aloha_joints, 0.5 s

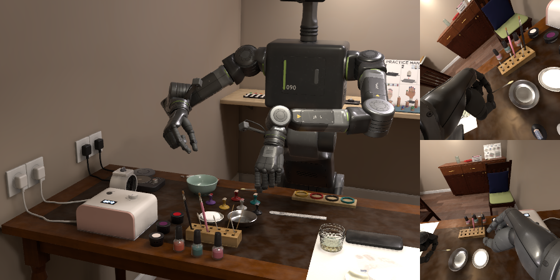R joints 36 50 -25 106 53 -59 65, 559 -241 223, 22 63 -75, 94 -34 0, 5, tips 15 33 125, 15 61 126, 6 44 74, -10 40 66, -21 39 59. L joints 71 12 -80 81 34 -78 71, 566 -14 116, 0 0 -100, -100 -1 0, 0, tips 18 -38 106, 20 -53 108, 7 -45 64, -10 -42 58, -22 -41 52. Torso joints 295. Base. Camera 1889 310 662, -90 -33 -28, -35 94 0
[1.240, 0.203, -1.401, 1.412, 0.594, -1.366, 1.241, 0.00, 0.018, -0.038, 0.106, 0.020, -0.053, 0.108, 0.007, -0.045, 0.064, -0.010, -0.042, 0.058, -0.022, -0.041, 0.052, 0.630, 0.872, -0.432, 1.844, 0.928, -1.029, 1.137, 0.05, 0.015, 0.033, 0.125, 0.015, 0.061, 0.126, 0.006, 0.044, 0.074, -0.010, 0.040, 0.066, -0.021, 0.039, 0.059, 0.295, 0.000, 0.000, 0.000]

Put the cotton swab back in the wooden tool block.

[1.241, 0.194, -1.402, 1.405, 0.593, -1.368, 1.241, 0.00, 0.018, -0.042, 0.104, 0.020, -0.049, 0.106, 0.007, -0.045, 0.064, -0.010, -0.041, 0.058, -0.021, -0.041, 0.052, 0.624, 0.879, -0.427, 1.840, 0.937, -1.024, 1.130, 0.05, 0.015, 0.033, 0.125, 0.015, 0.062, 0.126, 0.006, 0.044, 0.074, -0.010, 0.040, 0.066, -0.021, 0.039, 0.059, 0.295, 0.000, 0.019, 0.000]
